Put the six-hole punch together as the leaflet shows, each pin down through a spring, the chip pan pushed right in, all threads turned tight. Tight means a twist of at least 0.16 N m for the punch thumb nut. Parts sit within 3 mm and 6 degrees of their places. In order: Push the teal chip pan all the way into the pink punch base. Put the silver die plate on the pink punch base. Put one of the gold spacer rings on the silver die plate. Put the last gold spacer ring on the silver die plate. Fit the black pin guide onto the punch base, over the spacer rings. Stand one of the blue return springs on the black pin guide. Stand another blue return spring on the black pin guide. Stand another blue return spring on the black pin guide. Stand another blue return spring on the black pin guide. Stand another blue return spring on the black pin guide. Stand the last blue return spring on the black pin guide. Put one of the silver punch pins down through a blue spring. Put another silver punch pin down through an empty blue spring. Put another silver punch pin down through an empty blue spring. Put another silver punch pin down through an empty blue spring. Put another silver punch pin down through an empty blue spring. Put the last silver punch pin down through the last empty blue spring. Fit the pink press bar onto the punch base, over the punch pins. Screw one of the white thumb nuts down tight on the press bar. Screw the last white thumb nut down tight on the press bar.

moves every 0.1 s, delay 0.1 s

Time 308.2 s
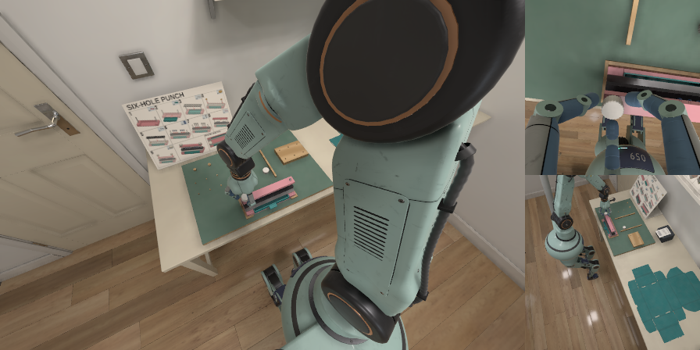C556 R484640324500600500600500507040t500472646i524513646m476514646e526511285 E474556

R505482511500482500500
R509494519500469500500
R510503523500463500500
R510507524501462500500
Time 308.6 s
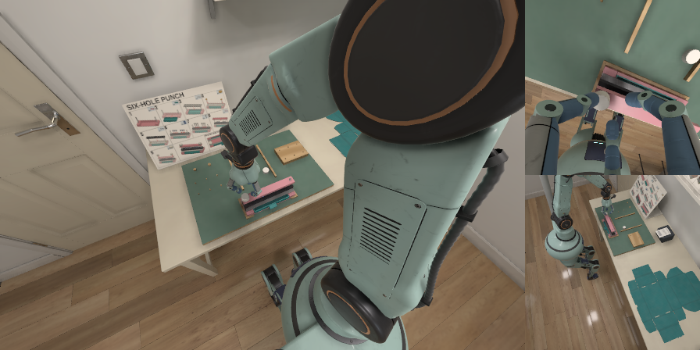C556 R487636331500600500589501546040t500472646i524514646m476514646e528511285 E474556

R511508524501462499500
R511508524501462499500
R511509524500462500500
R511508524500461500500
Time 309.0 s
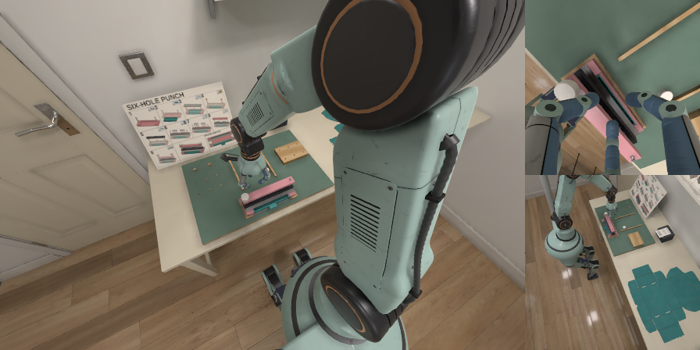C556 R492639342500600500549500587040t500472646i524514646m476514646e526514292 E474556

R511508523501462500500
R510508523501462500500
R510508524501462499500
R511509524500462499500
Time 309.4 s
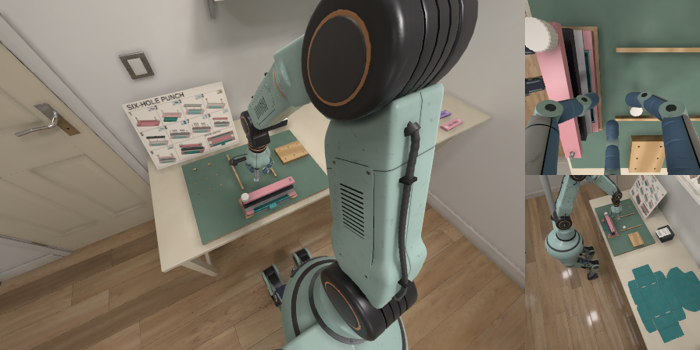C556 R497643353500600500493500600040t500472646i524514646m476514646e525518299 E474556

R511509524500461500500
R510509524501462500500
R511512524501461500500
R510517523501463500500
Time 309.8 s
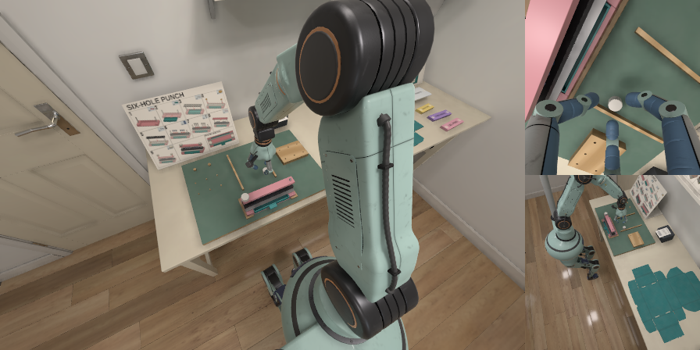C556 R502648363500600500439500579040t500472646i524514646m476514646e525523307 E474556

R508524518501471500500
R505527511501481499500
R503518505500490499500
hold
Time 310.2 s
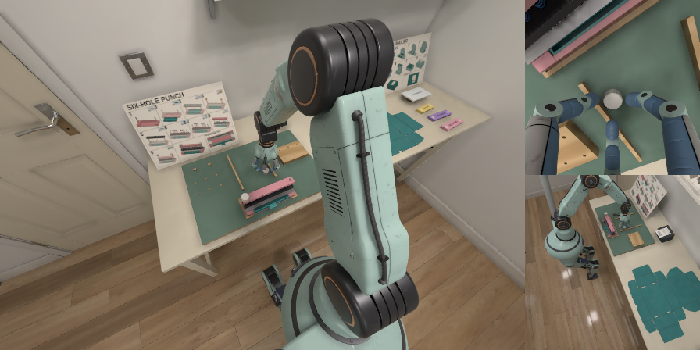C556 R504657369501600500417501556040t500472646i524514646m476514646e524529315 E474556

hold
hold
hold
R500507501501500501500
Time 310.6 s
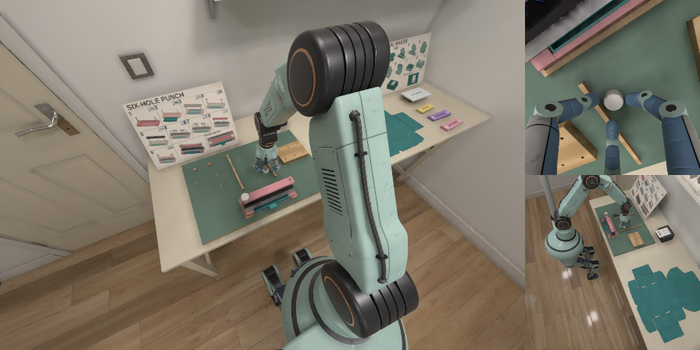C556 R504657369501600500417501556040t500472646i524514646m476514646e524529315 E474556

R499513502
R499514502
R500511500
R500507500
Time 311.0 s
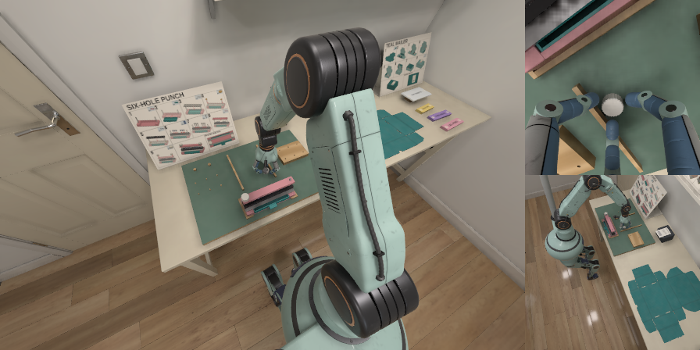C556 R504663369500600500417500556040t500472646i524514646m476514646e523532317 E474556

R500502500
hold
hold
Rt500504500i496498500m504498500
hold
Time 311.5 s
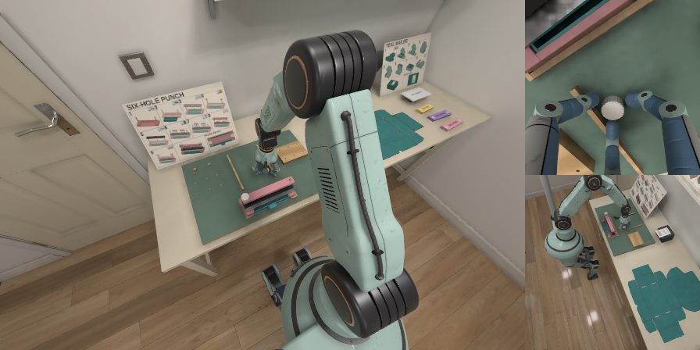C556 R504663369500600501417499556038t500473646i523513646m477513646e523532318 E474556

Rt500504500i496498500
Rt500504500i496498500m504498500
Rt500504500i496498500
Rt500504500i496498500m504498500
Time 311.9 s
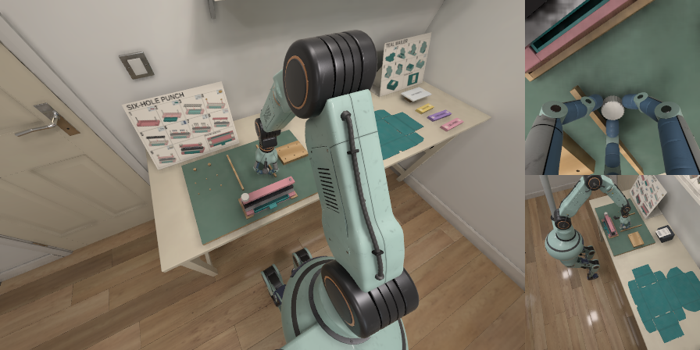C556 R504663369500600501417499556028t500478647i519511647m481511646e523532318 E474556

Rt500501500i499499500m501500500
Rt500505498i492495496m507496497
Rt500511495i485491492m514491493
Rt500515493i481489489m518489490
R500492499500499500500i483490490
